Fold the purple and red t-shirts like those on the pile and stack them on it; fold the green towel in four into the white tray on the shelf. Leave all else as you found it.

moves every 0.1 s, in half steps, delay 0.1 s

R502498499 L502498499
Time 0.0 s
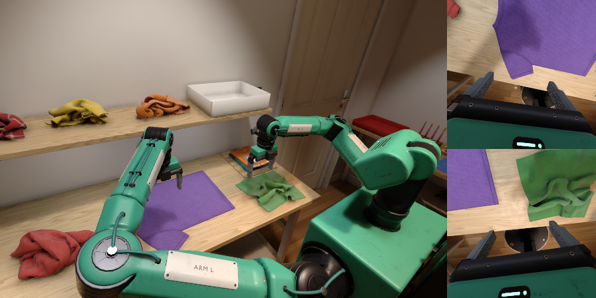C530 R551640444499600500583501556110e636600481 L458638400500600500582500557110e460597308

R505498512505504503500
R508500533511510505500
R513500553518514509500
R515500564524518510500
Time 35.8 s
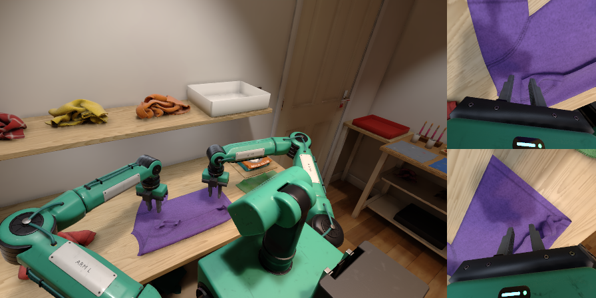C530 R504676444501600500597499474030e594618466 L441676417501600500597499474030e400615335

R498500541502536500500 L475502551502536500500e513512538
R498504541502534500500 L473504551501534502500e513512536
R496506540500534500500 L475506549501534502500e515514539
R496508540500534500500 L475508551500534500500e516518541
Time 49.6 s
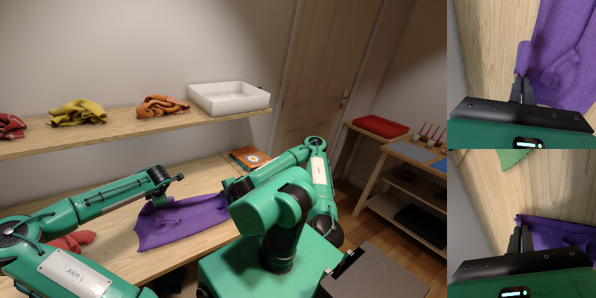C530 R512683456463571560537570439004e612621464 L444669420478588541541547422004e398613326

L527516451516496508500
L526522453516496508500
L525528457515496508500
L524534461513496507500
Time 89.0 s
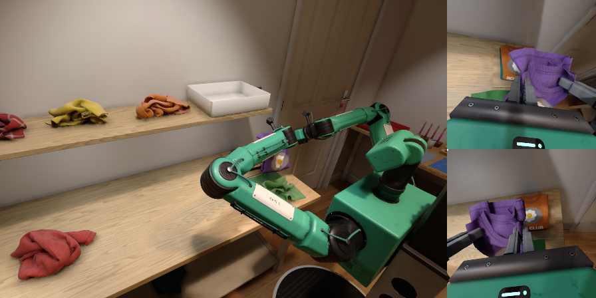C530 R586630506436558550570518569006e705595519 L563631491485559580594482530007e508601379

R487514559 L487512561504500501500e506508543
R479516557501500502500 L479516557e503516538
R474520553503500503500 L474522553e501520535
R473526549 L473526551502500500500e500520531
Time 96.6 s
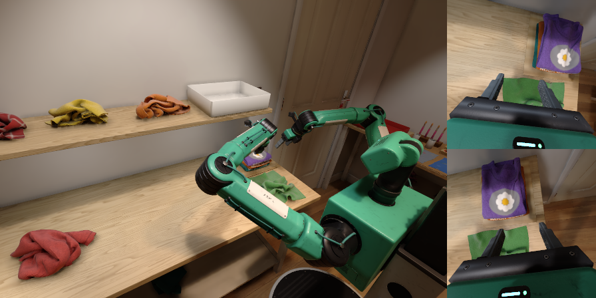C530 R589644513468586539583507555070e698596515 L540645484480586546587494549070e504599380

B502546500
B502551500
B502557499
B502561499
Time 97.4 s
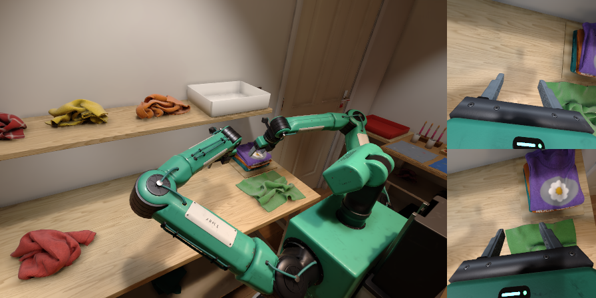C530 R549644487468586539584506555070e660596491 L500644458480586546587494549070e465599356

B502575499
B502575500
B503575499
B503574499
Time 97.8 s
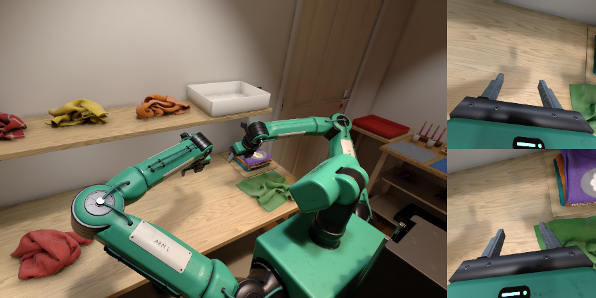C530 R523644471468586539584506554070e634596474 L473645441480586546587494548070e439599339

B502573499
B502570500
B502567500
B502563500
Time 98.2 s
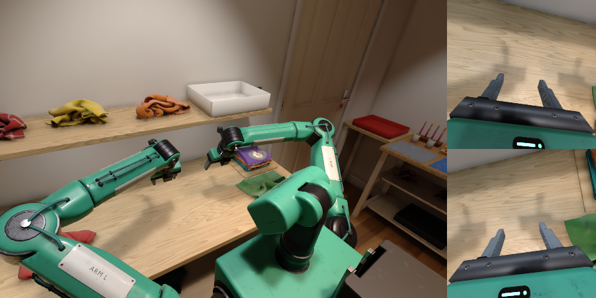C530 R494644453468586539584506554070e602596454 L445644424480586546587494548070e407599320

B502559499
B502554499
B501548499
B501542500
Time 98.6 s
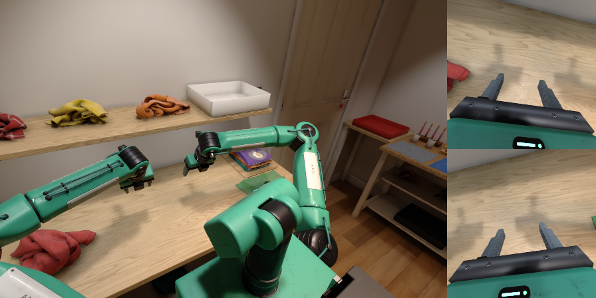C530 R477644442468586539584506554070e587596444 L428645413481586547588494548070e392599310

B501536500
B501530500
B501522500
B501515500
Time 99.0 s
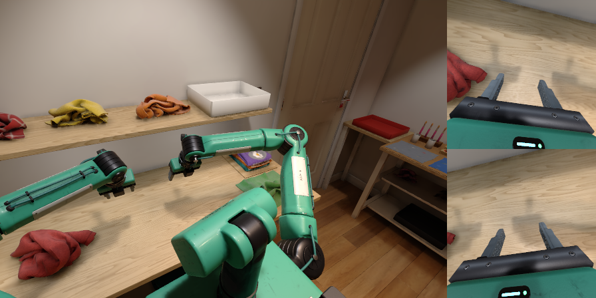C530 R465644434469586539584506554070e574596435 L416645405481586547588494548070e379599302

B500508500
hold
hold
hold
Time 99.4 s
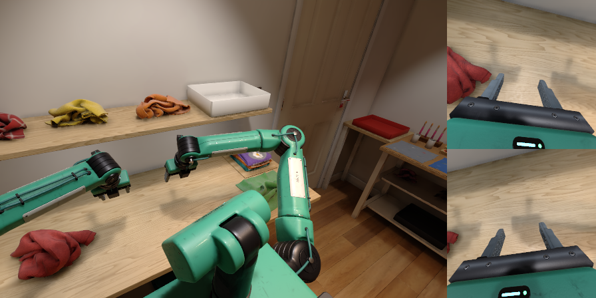C530 R463644433468586539584506554070e571596433 L413645404480586546588494548070e375599300

hold
hold
L486518484496506499496
L471538470490512499491
L455554460486516498500
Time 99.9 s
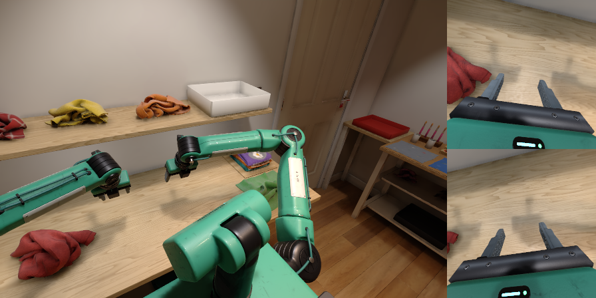C530 R463644433468586539584506554070e571596433 L413646403481587546588495547070e374600299

L450560454484520500494
L446564453482522499500e475544461
L449560456480524499497e480538466
L457550466478526498500e486530482
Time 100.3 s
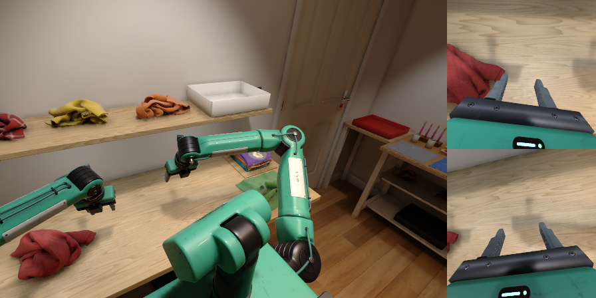C530 R463644433468586539584506554070e571596433 L402659394487592538594499534055e368609290

L463538476478528498500e490524498
L465530485478528498500e496516509
L463524491478526498495
L466522497478526498500
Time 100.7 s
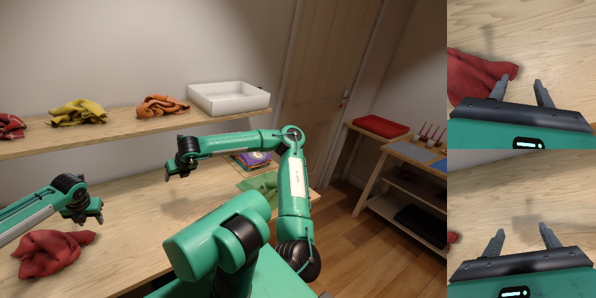C530 R463644433468586539584506554070e571596433 L393668388495597524599501515052e366614288

L467522500477528500500
L469526498477528500500
L474532497480526499497
L480540497485518500500
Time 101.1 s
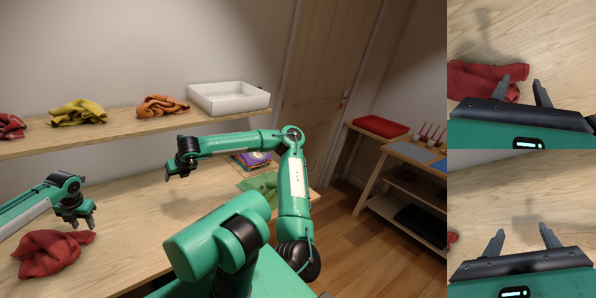C530 R463644433468586539584506554070e571596433 L386673388499600508600501495047e366617293

L486544497491512502500
L495530497496506501500
hold
hold
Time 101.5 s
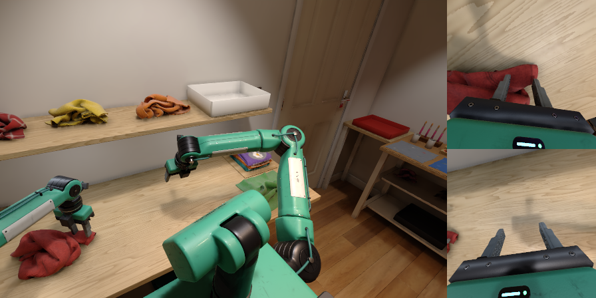C530 R463644433468586539584506554070e571596433 L382682388500600500599500484044e366620297

hold
hold
L500504500
L498510501e502500509
L496516501
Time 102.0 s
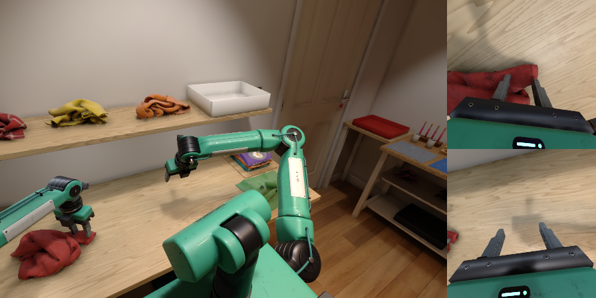C530 R463644433468586539584506554070e571596433 L382682388500600500599500485044e366621297

L498518501
L500522500
L500520500
L500518500
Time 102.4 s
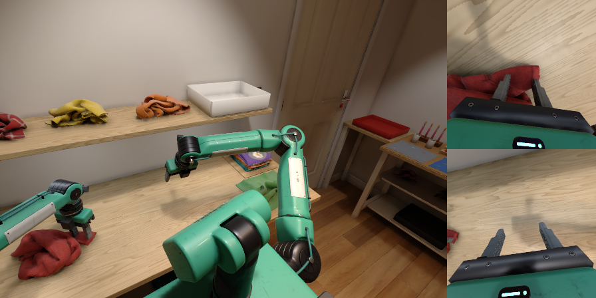C530 R463644433468586539584506554070e571596433 L382686388500600500599500485044e366622297

L502514499
L502510499
hold
hold
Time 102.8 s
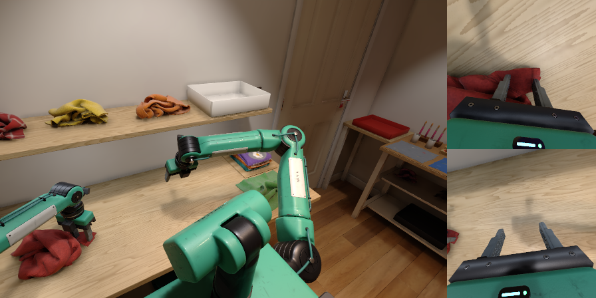C530 R463644433468586539584506554070e571596433 L382688388499600500599501485044e365623298

L502508499499500498490
L502506499500500498490
L502504499500500498495
hold
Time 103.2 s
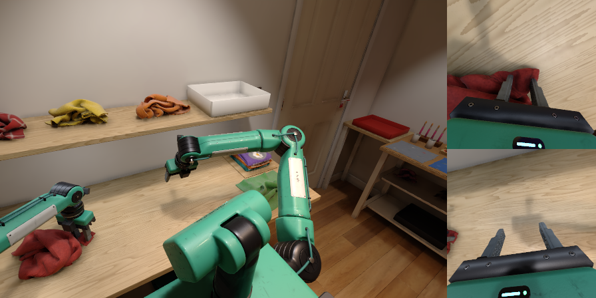C530 R463644433468586539584506554070e571596433 L382688388499600500599501485030e365623298

L502504499499500498492
hold
hold
L502504499500500500500
L502504499500500500494
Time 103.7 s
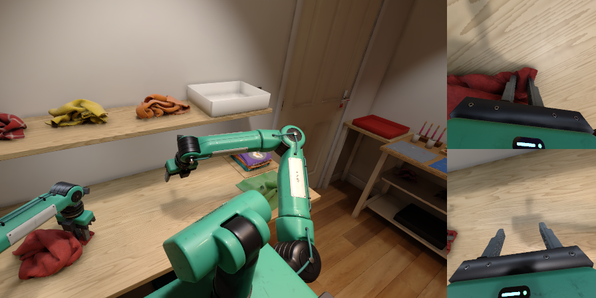C530 R463644433468586539584506554070e571596433 L382688388500600500599500485023e365623298

hold
hold
hold
L501504496500500500493
hold
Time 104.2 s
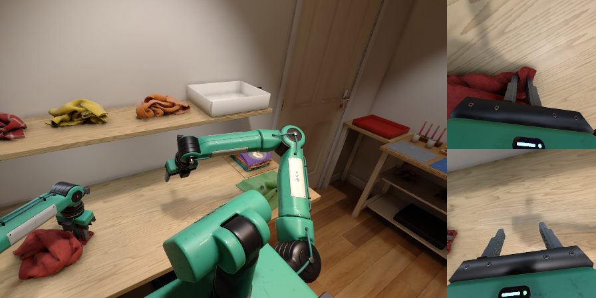C530 R463644433468586539584506554070e571596433 L382688388500600500599500485017e365623298

L502502499
hold
L502504499500500498494
L500504498500500498494
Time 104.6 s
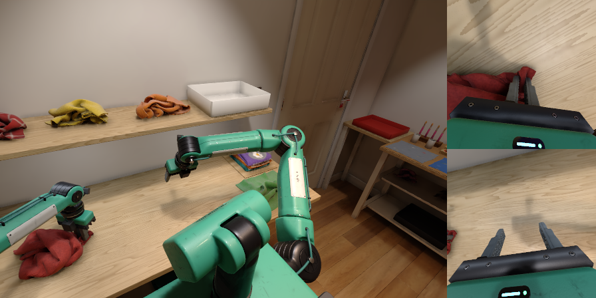C530 R463644433468586539584506554070e571596433 L382688388500600500599500485008e365623298

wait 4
L502502499
hold
hold
R508496492502492500500 L515482483506498500500
R515494483506486501500 L526458470515498500500e494488451
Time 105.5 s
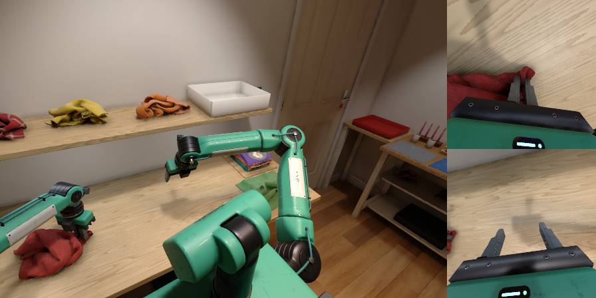C530 R463644433468586539584506554070e571596433 L382688388500600500599500485008e365623298

R521490474509480504500 L535432459521498497500e495480431
R524488469509476504497 L539416458524496496500
R526490470509474506500 L538410462528496495500
R526490470509474506500 L535408468530494495500
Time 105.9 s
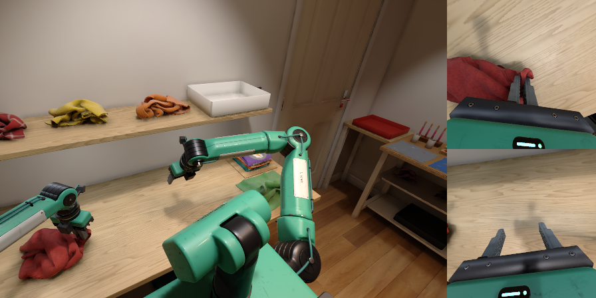C530 R466642428461583539576505565067e577597433 L388676381501599514599500487008e364620284

R527488468510474509500 L532406473530494497500
R527484468510476511500 L531402477530494497500e506490444
R528486470510476511500 L530400481530494497500e507488448
R525484473510476509497 L526398486530494495500e508490459
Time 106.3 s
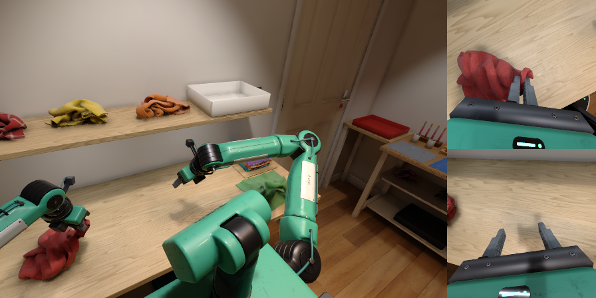C530 R472640422449578537562504578067e587601433 L395657376502594535600501491008e365619269

R523484475508476510500 L523398491528494497500e508488469
R520486476505476512500 L522396495527494499500e509484480
R520486476505478512500 L525394500527492501500e509480488
R520486476505478512500 L524394502525492500500e510476494
